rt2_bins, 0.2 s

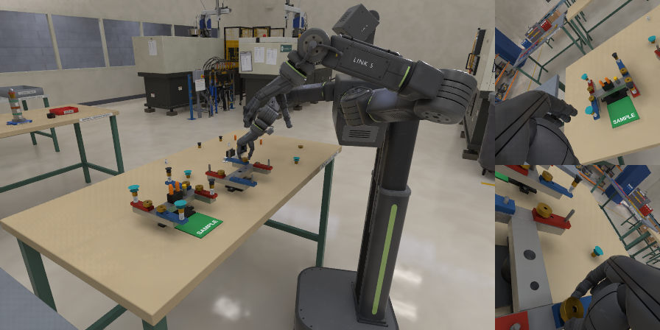R 476 11 85, 0 0 -100, 92 38 1, 10, tips 7 24 104, 14 56 105, 6 38 53, -9 36 47, -19 35 43. L 318 472 349, 0 0 -100, -100 0 0, 81, tips 13 10 103, 18 -89 104, 3 -89 105, -11 -90 102, -24 -88 86. Base. Camera 220 1203 521, 19 -91 -36, -98 -20 0

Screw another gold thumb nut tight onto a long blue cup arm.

0 128 128 128 128 128 123 255 128 128 128 128 128 128 128 128 128 128 128 128 128 128 128 128 128 128 128 128 128 0 128 128 128 128 128 128 128 128 128 128 128 128 128 128 128 128 128 128
